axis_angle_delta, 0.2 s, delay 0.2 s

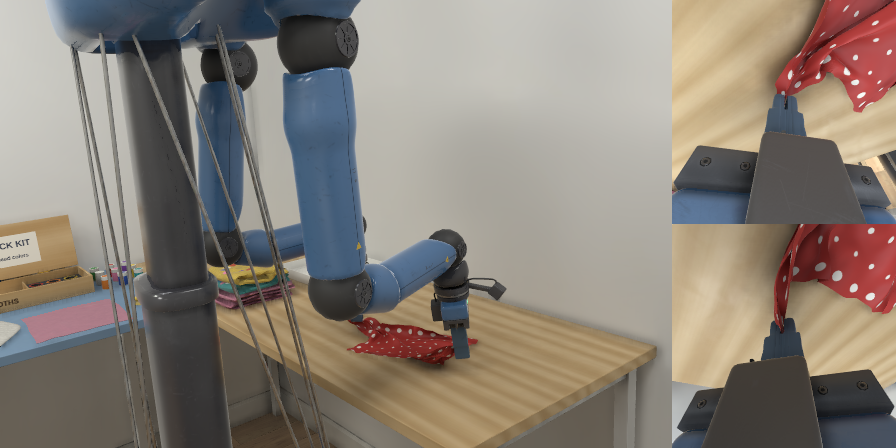R 413 -77 844, 15 2 -99, 59 80 11, 3. L 339 238 842, 0 1 -100, -60 -80 -1, 2. Base. Camera -304 -1041 1368, 42 88 -20, 89 -44 -7

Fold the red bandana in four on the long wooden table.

right position: 3.7 1.4 -0.3; rotation: -0.18 0.01 0.98 12.5; gripper: 0.5
left position: -3.7 -1.1 -0.2; rotation: -0.02 0.02 1.00 13.3; gripper: 0.0
base: 0.0 0.0 0.0
